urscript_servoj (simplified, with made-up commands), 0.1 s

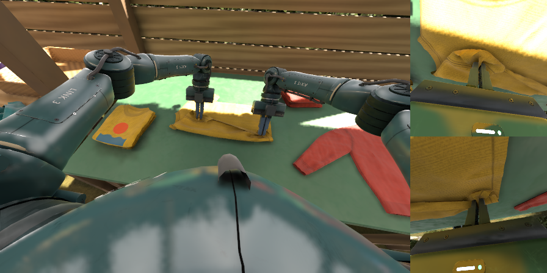R joints 83 20 -104 55 -67 100 -145, 476 -169 27, -55 0 -83, -1 -100 1, 4. L joints 86 9 -108 48 -69 90 -144, 529 101 28, -34 1 -94, -1 -100 -1, 4. Torso joints 356. Base. Head 9 54. Camera 102 11 474, 58 9 -81, 15 -99 0
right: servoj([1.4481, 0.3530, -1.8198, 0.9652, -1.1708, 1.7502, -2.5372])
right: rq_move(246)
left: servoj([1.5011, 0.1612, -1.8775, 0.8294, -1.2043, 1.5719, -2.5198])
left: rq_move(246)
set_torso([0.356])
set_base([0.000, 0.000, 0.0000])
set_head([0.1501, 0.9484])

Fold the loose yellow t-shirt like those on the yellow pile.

right: servoj([1.4730, 0.4105, -1.8166, 1.0877, -1.1830, 1.7135, -2.4763])
right: rq_move(248)
left: servoj([1.5310, 0.2128, -1.8745, 0.9511, -1.2065, 1.5574, -2.4545])
left: rq_move(251)
set_head([0.1492, 0.9466])
